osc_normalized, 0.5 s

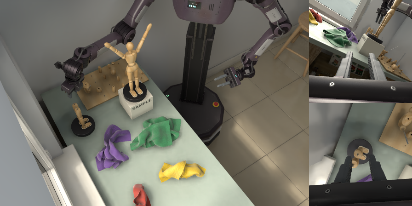R 560 -530 1020, -4 -27 -96, -96 28 -3, 32. L 193 149 841, 64 -76 12, -72 -54 43, 30. Base. Camera 1348 78 2207, -56 -15 -82, -23 97 -2

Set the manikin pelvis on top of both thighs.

[-0.477, 0.141, -0.227, -0.192, 0.056, -0.165, 0.13, -0.002, 0.000, 0.000, 0.000, 0.000, 0.000, 0.46, 0.000, 0.000, 0.000]
